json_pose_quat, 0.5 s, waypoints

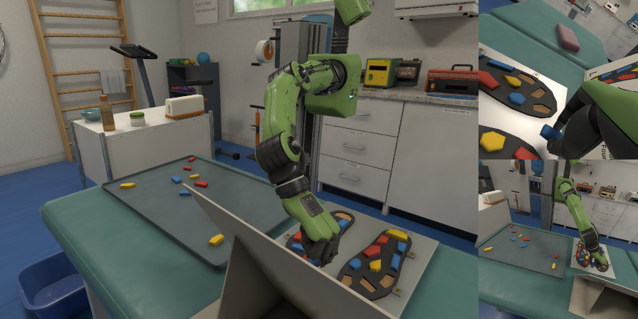R 381 -729 60, -3 5 -100, 98 -19 -4, 6, tips 15 32 124, 15 60 125, 7 45 63, -11 43 55. Base. Camera 588 -1174 452, -63 68 -36, 74 67 -2
{"arm": {"position": [0.381, -0.729, 0.060], "rotation": [0.027, -0.771, -0.636, -0.004], "gripper": 0.006, "thumb": [0.015, 0.032, 0.124], "index": [0.015, 0.060, 0.125], "middle": [0.007, 0.045, 0.063], "ring": [-0.011, 0.043, 0.055]}, "base": [0.000, 0.000, 0.000]}

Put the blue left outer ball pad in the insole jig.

{"arm": {"position": [0.380, -0.729, 0.060], "rotation": [0.025, -0.773, -0.634, -0.006], "gripper": 0.000, "thumb": [0.016, 0.042, 0.121], "index": [0.017, 0.052, 0.123], "ring": [-0.010, 0.043, 0.056]}, "base": [0.000, 0.000, 0.169]}
